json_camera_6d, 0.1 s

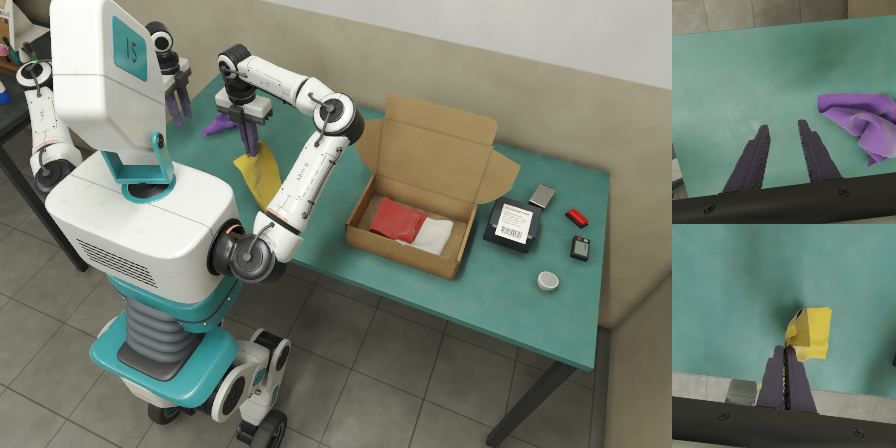R -221 -194 1230, 0 63 77, 91 31 -26, 3. L -459 -318 1405, -1 63 77, 34 -73 60, 39. Base. Camera 1018, 1 -63 -77
{"right": {"position": [-0.221, -0.194, 1.230], "rotation": [0.405, -0.708, 0.578, 0.914, 0.314, -0.256], "gripper": 0.003}, "left": {"position": [-0.459, -0.318, 1.405], "rotation": [-0.942, -0.263, 0.209, 0.336, -0.728, 0.597], "gripper": 0.039}, "base": [0.000, 0.000, 0.000]}

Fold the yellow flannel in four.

{"right": {"position": [-0.201, -0.205, 1.205], "rotation": [0.404, -0.708, 0.579, 0.915, 0.313, -0.256], "gripper": 0.000}, "left": {"position": [-0.459, -0.318, 1.405], "rotation": [-0.942, -0.264, 0.208, 0.336, -0.728, 0.597], "gripper": 0.039}, "base": [0.000, 0.000, 0.000]}
